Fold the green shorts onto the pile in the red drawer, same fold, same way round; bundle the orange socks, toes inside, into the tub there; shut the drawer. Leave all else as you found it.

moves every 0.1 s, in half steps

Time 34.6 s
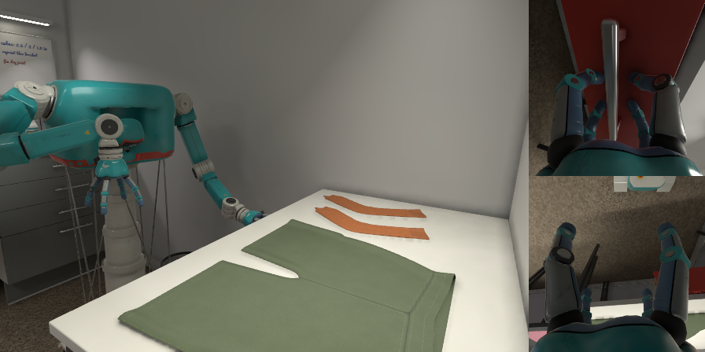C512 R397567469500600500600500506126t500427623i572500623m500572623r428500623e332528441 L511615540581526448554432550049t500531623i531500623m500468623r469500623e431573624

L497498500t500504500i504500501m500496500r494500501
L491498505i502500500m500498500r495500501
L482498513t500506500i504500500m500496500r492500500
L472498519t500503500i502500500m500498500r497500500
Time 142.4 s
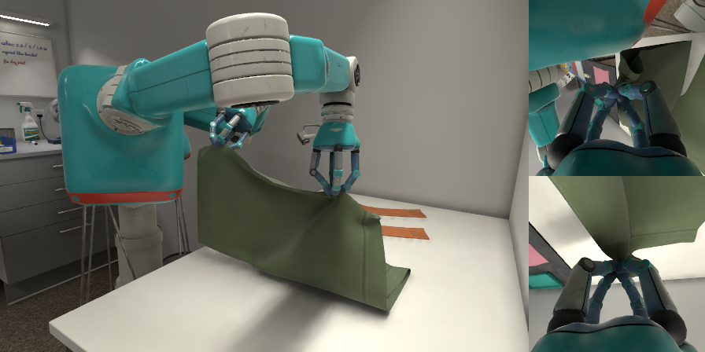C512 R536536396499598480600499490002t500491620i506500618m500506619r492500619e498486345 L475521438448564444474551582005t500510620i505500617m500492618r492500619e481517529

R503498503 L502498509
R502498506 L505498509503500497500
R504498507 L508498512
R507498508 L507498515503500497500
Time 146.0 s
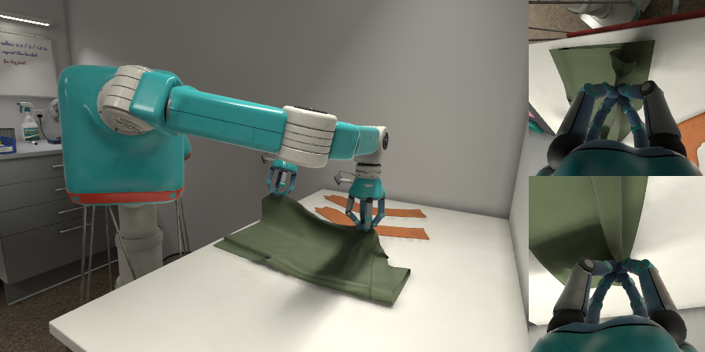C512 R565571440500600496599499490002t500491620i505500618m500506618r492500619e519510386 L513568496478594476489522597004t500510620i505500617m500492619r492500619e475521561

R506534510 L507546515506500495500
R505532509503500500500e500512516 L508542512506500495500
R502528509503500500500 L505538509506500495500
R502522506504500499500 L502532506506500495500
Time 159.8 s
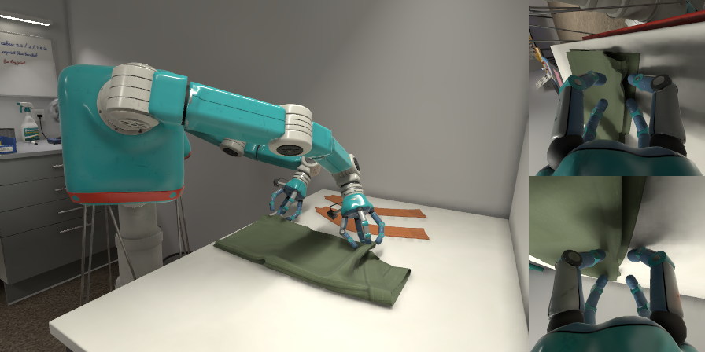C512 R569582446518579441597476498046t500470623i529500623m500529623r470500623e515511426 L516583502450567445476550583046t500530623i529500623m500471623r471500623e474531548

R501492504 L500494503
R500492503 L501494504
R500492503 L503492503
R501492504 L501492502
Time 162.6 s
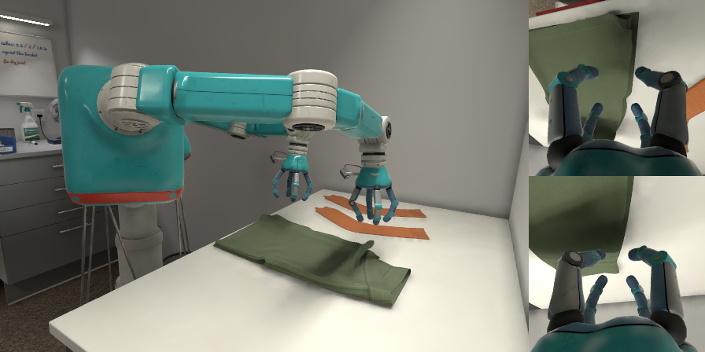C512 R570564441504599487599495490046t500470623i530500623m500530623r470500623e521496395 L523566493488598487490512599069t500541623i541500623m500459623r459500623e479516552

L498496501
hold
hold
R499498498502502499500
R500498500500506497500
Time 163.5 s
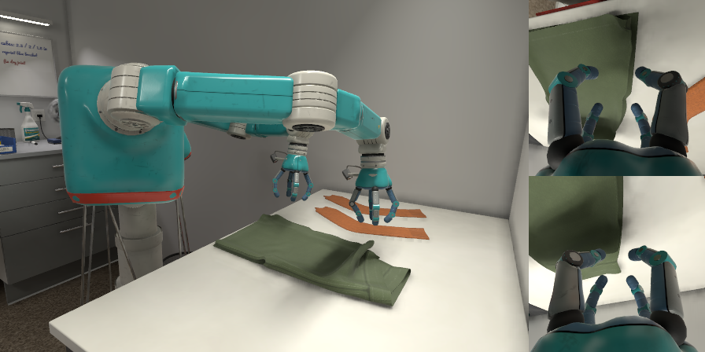C512 R571565442506599486597491477046t500470623i530500623m500530623r470500623e521496395 L523565493488598487490512599069t500541623i541500623m500459623r459500623e479516552

R504502505499528490500e501496510
R504502505501530489500
R504502505498530489500
R502504506498530489500
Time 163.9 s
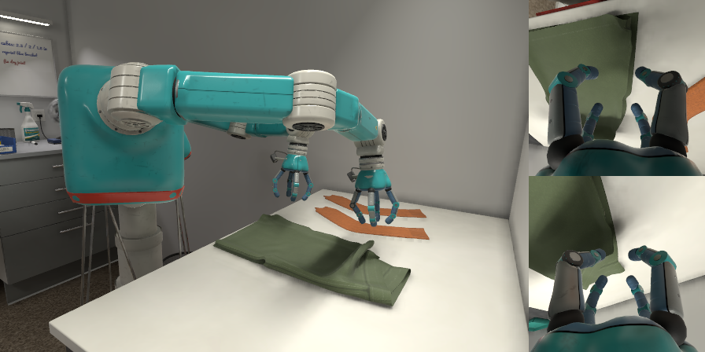C512 R572566443510598483589483457046t500470623i530500623m500530623r470500623e522496398 L523565493488598487490512599069t500541623i541500623m500459623r459500623e479516552

R504504507499530490500
R504504505499530490500
R504502505499532490500
R504502505498532489500
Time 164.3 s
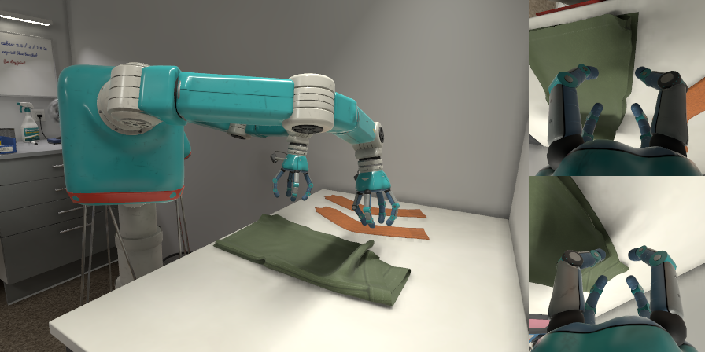C512 R574568444513597479574476438046t500470623i530500623m500530623r470500623e522497401 L523566493488598487490512599069t500541623i541500623m500459623r459500623e479516552

R502504506498530489500
R504504505499530490500
R504504505499530490500
R505502506498530489500
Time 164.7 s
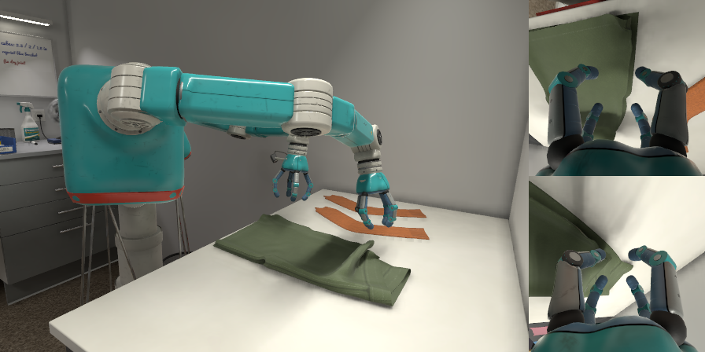C512 R575569445515596475556471423046t500470623i530500623m500530623r470500623e521499405 L523565493488598487490512599069t500541623i541500623m500459623r459500623e479516552

R504502507498530489500
R505502506501530489500e498500523
R504502505499528490500
R504502505499528490500
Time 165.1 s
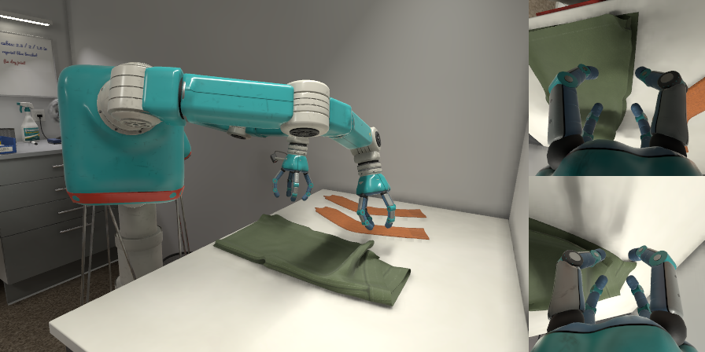C512 R576570447517594470535466413046t500470623i530500623m500530623r470500623e521499410 L523565493488598487490512599069t500541623i541500623m500459623r459500623e479516552

R501504504499524490500
R501502502499518493500
R501500502499512496500
R500498503500508497500
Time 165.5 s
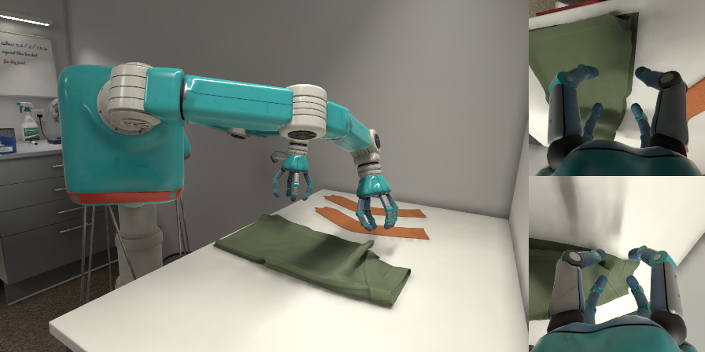C512 R577571447517593467520464409046t500470623i530500623m500530623r470500623e520501413 L523565493488598487490512599069t500541623i541500623m500459623r459500623e479516552

hold
R499496498500502500500
hold
hold
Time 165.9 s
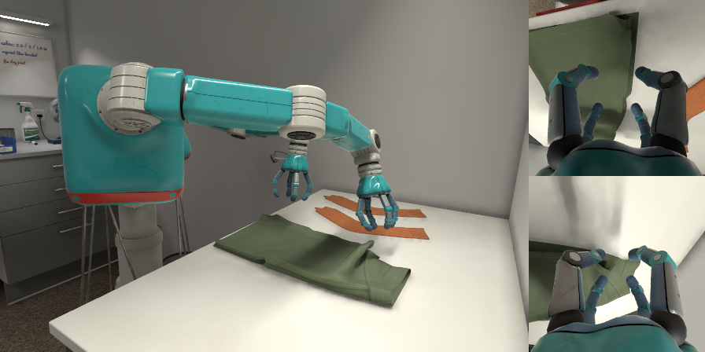C512 R577571447517593467518464408046t500470623i530500623m500530623r470500623e520501414 L523565493488598487490512599069t500541623i541500623m500459623r459500623e479516552

R499498496501498502500t500503500i497500500m500497500r503500500
R499498490504496502500t500507498i491500498m500491498r509500498
R502498480507494502500t500502500i497500500m500498500r503500500
R503496473508492503500t500507498i490500497m500490497r510500497
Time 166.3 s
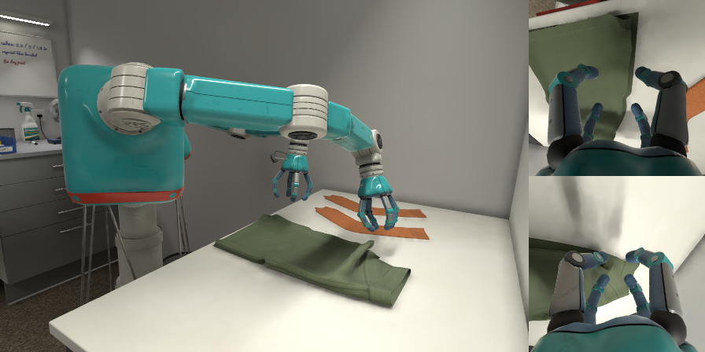C512 R577571445517594470520467408036t500475622i525500622m500525622r476500622e521501410 L523565493488598487490512599069t500541623i541500623m500459623r459500623e479516552

R507496468511490507500t500498501i502500501m500502501r498500501
R507498465515488508500r497500501
R506502464516486510500
R504502465516484510500
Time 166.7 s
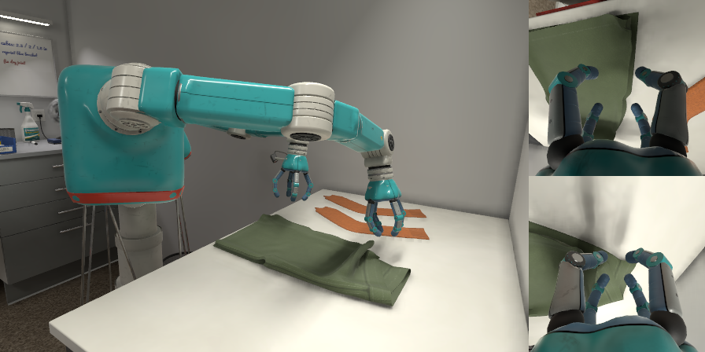C512 R579572438513597481530478407038t500474623i525500623m500526623r474500623e521501399 L523565493488598487490512599069t500541623i541500623m500459623r459500623e479516552

R501504470515484508500
R498506476515486508500
R496508480513488510500
R494510484511490509500
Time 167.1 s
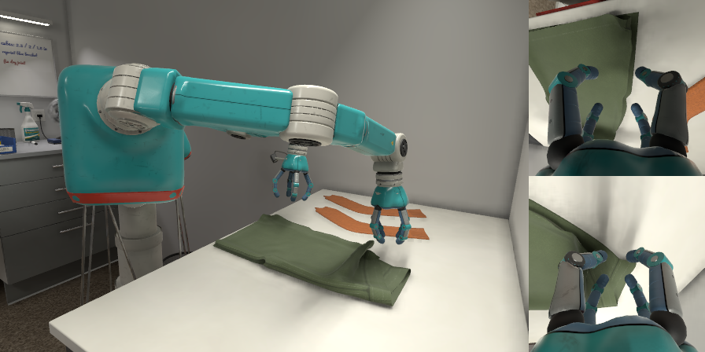C512 R579574433508599493541490410040t500473623i526500623m500526623r473500623e521502391 L523565493488598487490512599069t500541623i541500623m500459623r459500623e479516552

R494518490509492508500
R491526492507492508500
R490526495504492507500
R492522497504494507500
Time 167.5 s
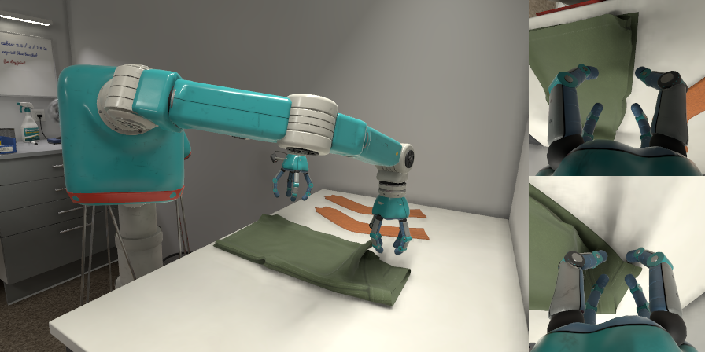C512 R577579431502600498547498412040t500473623i526500623m500526623r473500623e520506390 L523565493488598487490512599069t500541623i541500623m500459623r459500623e479516552

R486514502
R480508504501498502500
R478506508e499494493
R479506510
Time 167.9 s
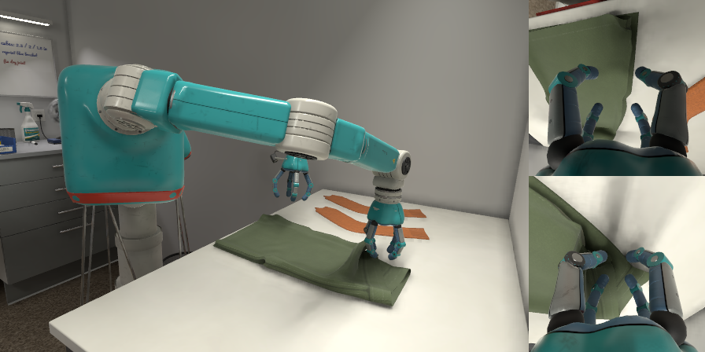C512 R574582432500600500549500413040t500473623i526500623m500526623r473500623e520507389 L523565493488598487490512599069t500541623i541500623m500459623r459500623e479516552

R487506509
R491512502
R494512502
R496510501
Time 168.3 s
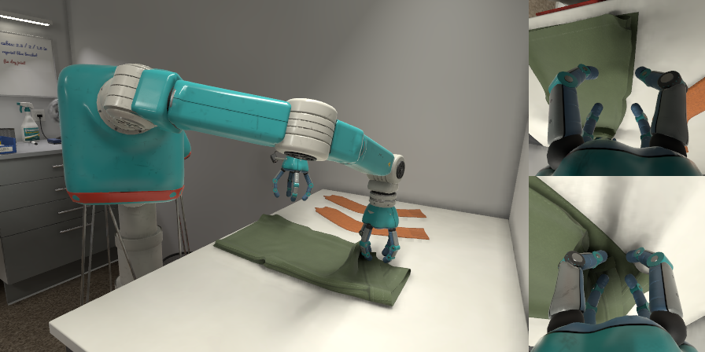C512 R572585434500600500549500413040t500473623i526500623m500526623r473500623e519508389 L523566493488598487490512599069t500541623i541500623m500459623r459500623e479516552

R497506500
R499504498
hold
hold
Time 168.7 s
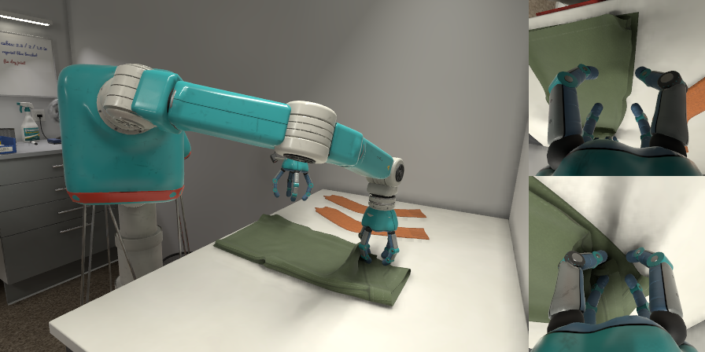C512 R572587434500600500549500413040t500473623i526500623m500526623r473500623e519509389 L523565493488598487490512599069t500541623i541500623m500459623r459500623e479516552

Rt500503500i498500500m500498500r503500500
Rt500509497i487500496m500488496r513500496
Rt500518492i474500488m500475488r525500488
Rt500522489i470500483m500470483r530500483
Rt500517491i477500486m500477486r523500486
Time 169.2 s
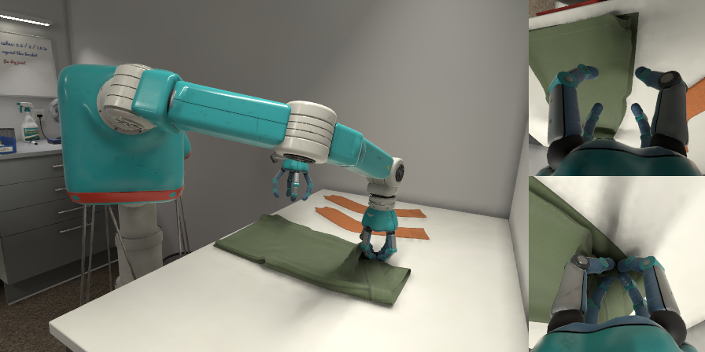C512 R572587434500600500549500413005t500488617i507500615m500507615r492500616e519509389 L523565493488598487490512599069t500541623i541500623m500459623r459500623e479516552

Rt500509496i488500494m500489495r513500494
Rt500510495i487500493m500489495r514500493
Rt500513493i483500489m500485491r518500489
Rt500515491i480500486m500483488r520500486
Rt500517489i479500484m500482486r522500484
Ri478500483m500481485r523500483
Rt500518488
Ri477500483m500480485
Rr523500482
hold
Rt500519487m500479484r524500481
hold
Ri476500481
Rm500479483
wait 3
R502496499500502500500
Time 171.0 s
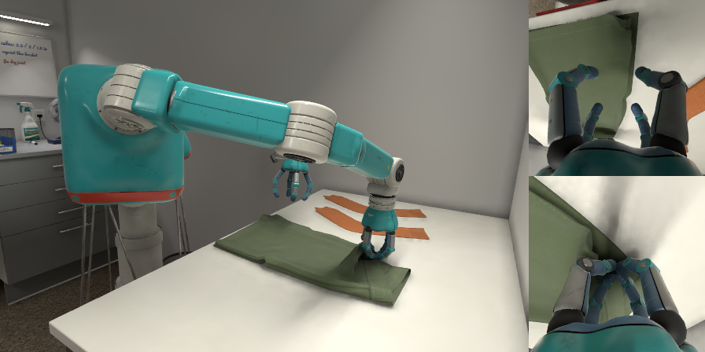C512 R572587434500600500549500413001t500490620i507500618m500504617r493500618e519509389 L523565493488598487490512599069t500541623i541500623m500459623r459500623e479516552

R503494497500504497500
R506490495500504497500
R508488491499506496500
R509486489500508494500
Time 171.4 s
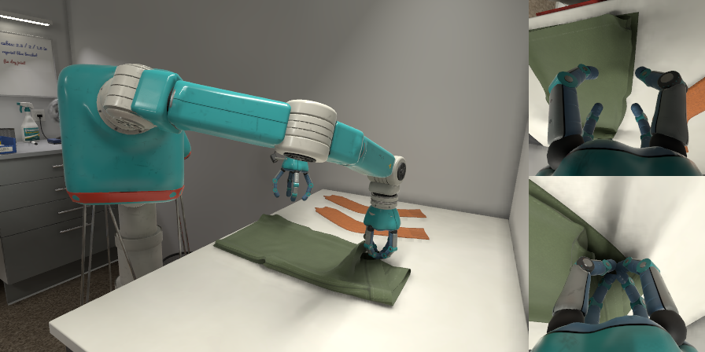C512 R573585432502600500546499411001t500490620i507500618m500504617r493500618e519508389 L523565493488598487490512599069t500541623i541500623m500459623r459500623e479516552

R511486488500508494500
R511486491500508494500
R509488492500506494500
R506490492500506497500
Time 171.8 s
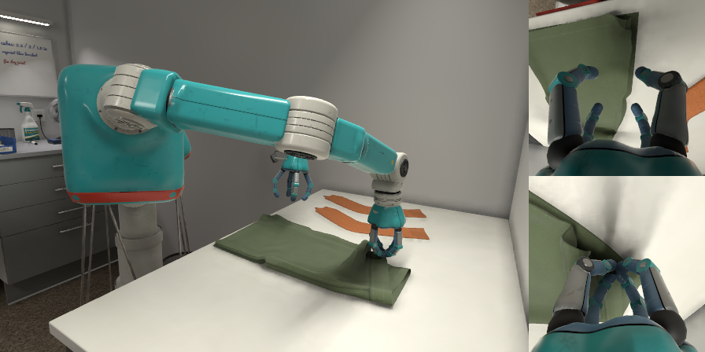C512 R576583430506600500541497409001t500490620i507500618m500504617r493500618e519507387 L523565493488598487490512599069t500541623i541500623m500459623r459500623e479516552

R503492495500504497500
R502494499r525500481
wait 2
Rt500520486r525500480
hold
R499496498
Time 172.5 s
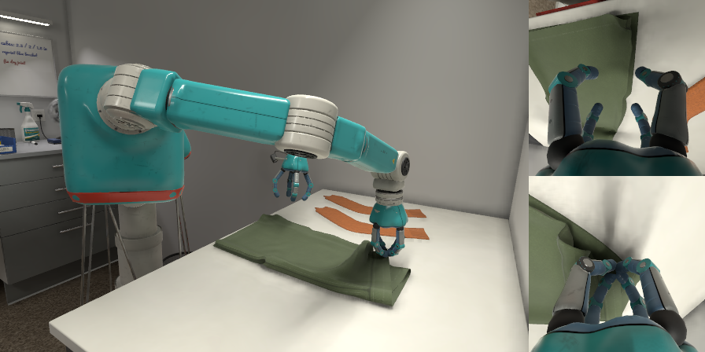C512 R577583430507600500539497408001t500490620i507500618m500504617r493500618e519506386 L523565493488598487490512599069t500541623i541500623m500459623r459500623e479516552

R502494496499502498500i475500480m500478482
R503492492500504497500
R505492490500506494500
R507494489500506494500
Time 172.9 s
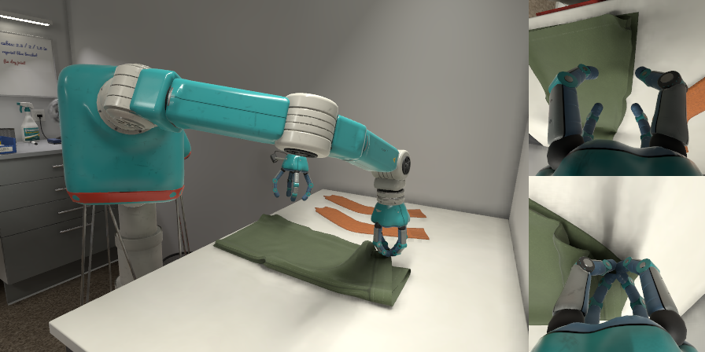C512 R578582428510600499536496407001t500490620i507500618m500504617r493500618e519506385 L523565493488598487490512599069t500541623i541500623m500459623r459500623e479516552

R508494488499506496500
R508494488499506496500
R508494488500508494500
R508494488500508494500
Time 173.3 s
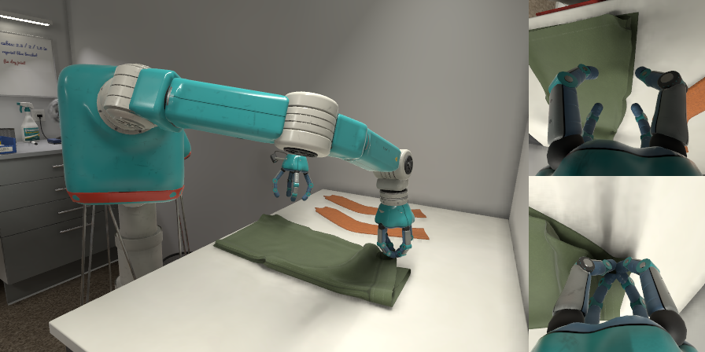C512 R580581426513599498531494405001t500490620i507500618m500504617r493500618e519505384 L523565493488598487490512599069t500541623i541500623m500459623r459500623e479516552

R508496488500506494500
R508498488500506494500
R508500488500508494500
R510502487500508494500
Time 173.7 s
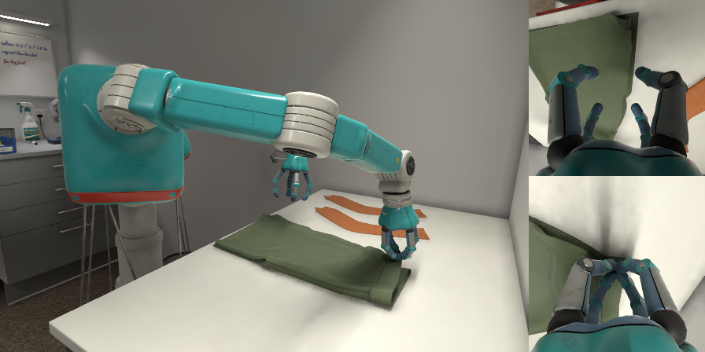C512 R583581423517599498526493404001t500490620i507500618m500504617r493500618e518505382 L523565493488598487490512599069t500541623i541500623m500459623r459500623e479516552

R510504487500508494500
R507506486500506497500
R505506488500506497500
R505504493500504497500
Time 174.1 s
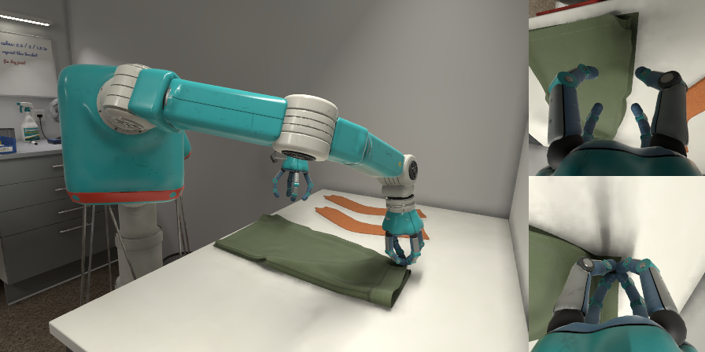C512 R584583420519598497521493402001t500490620i507500618m500504617r493500618e518506382 L523565493488598487490512599069t500541623i541500623m500459623r459500623e479516552

R503500495500502497500
hold
R499498498
hold
hold
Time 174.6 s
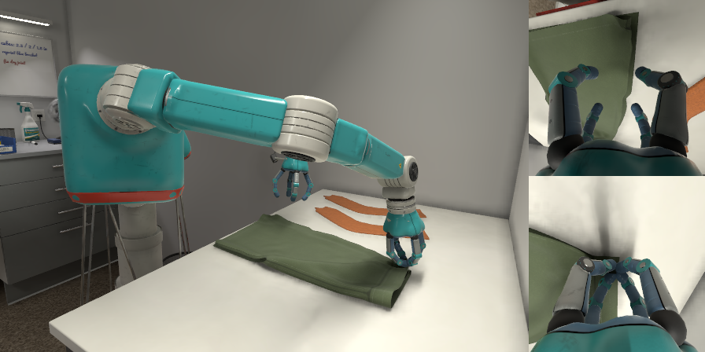C512 R585584420520598497521493402001t500490620i507500618m500504617r493500618e518507381 L523565493488598487490512599069t500541623i541500623m500459623r459500623e479516552

R497502505 L497498497t500504500i504500500m500496500r496500500
R497506508i475500480m500479482 Lt500512500i512500500m500487500r488500500
Rt500512492i484500489m500487491r516500489 L496498495t500520500i520500500m500480500r480500500
R498496501t500496499i503500500m500506501r497500500 L495498494502498499500
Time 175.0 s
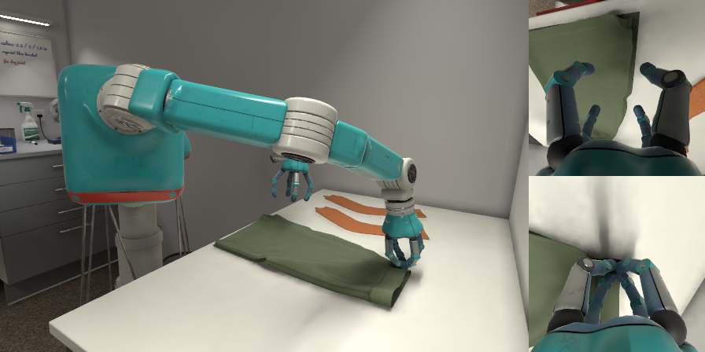C512 R585585421520598497521493402001t500490620i507500618m500504617r493500618e518508382 L523566492488598487490512599090t500552624i551500624m500449624r449500624e479516551

Rt500485503i518500505m500521506r482500505 L492498491
R497494500t500483503i521500505m500524506r479500505 L492498488502498499500
R497494500t500486503m500518505r481500504 L491498487503498497500
Rt500494501i509500502r491500502 L490498485
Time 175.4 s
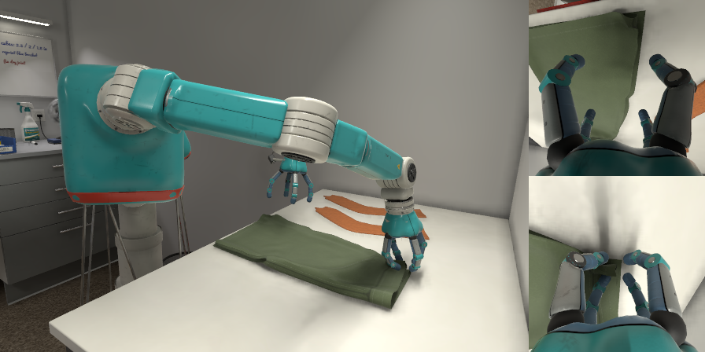C512 R585584421520598497521493402037t500474623i524500623m500524622r476500623e518507382 L521566490489599489489510599109t500562623i561500623m500439624r439500623e479516550

R499494498t500499500 L489500484503498497500
Rt500501500m500501500r500500501 L489500481
R500494500r501500500 L489500481503498497500
L490502482503496497500
